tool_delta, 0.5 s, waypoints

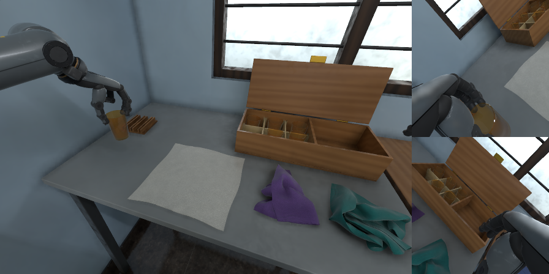R 447 211 274, 0 100 -1, 13 1 99, 96, tips 17 -13 122, 29 106 123, 6 107 125, -18 107 121. L -263 247 477, -1 100 -1, -52 -1 -86, 47, tips 17 -13 124, 26 -76 125, 6 -77 125, -13 -42 56. Base. Head 17 34. Camera 438, 0 56 83, 100 0 0

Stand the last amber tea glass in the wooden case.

R500500500 L636354489501499523485t501483498i499508499m500509498r500500500 B500500500
